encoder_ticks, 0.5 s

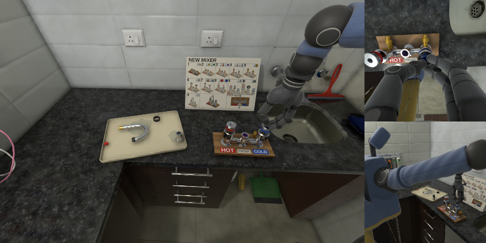R joints 142 64 -138 130 -76 15 -105, 553 -419 166, 2 1 -100, -27 -96 -1, 0, tips 0 -8 175, 15 12 178, -15 7 177. Torso joints 660. Base. Head -6 44. Camera 133 -14 620, 72 -7 -69, -10 -99 0
3669,2774,474,3529,1179,2223,848,0,0,-8,175,15,12,178,-15,7,177,660,0,0,2048,1981,2547

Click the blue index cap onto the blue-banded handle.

3678,2767,465,3530,1180,2233,850,0,0,-11,174,15,14,179,-15,10,177,659,0,0,2048,1983,2547
